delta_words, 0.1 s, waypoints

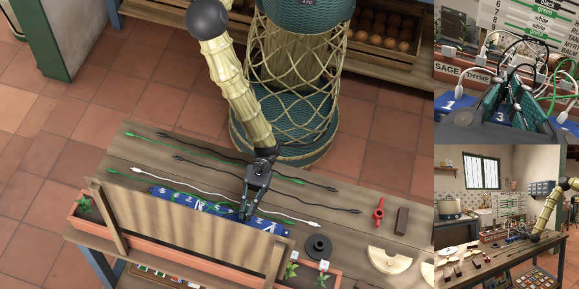R 83 1421 632, -32 4 -95, -95 0 32, 11. Base. Camera 2308, 0 85 52, 100 0 0

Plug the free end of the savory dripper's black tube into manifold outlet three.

R left 4 down 6 close 11 B500500500
